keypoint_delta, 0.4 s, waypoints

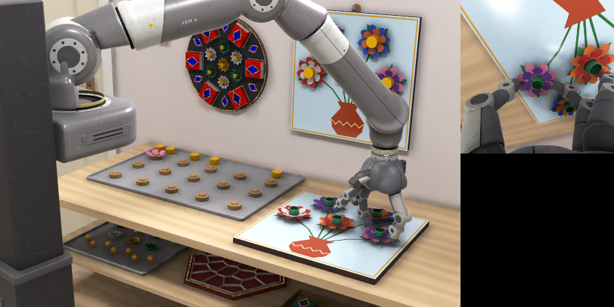R 357 674 1460, 4 100 7, -53 -4 85, 65, tips 0 -45 175, 30 118 162, 0 43 178, -30 118 162. Base. Camera 1527, 0 32 95, 100 -1 0

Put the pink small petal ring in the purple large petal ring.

R500496500503500497497500503t500498500i500508494m500502500r500505496 B500500501
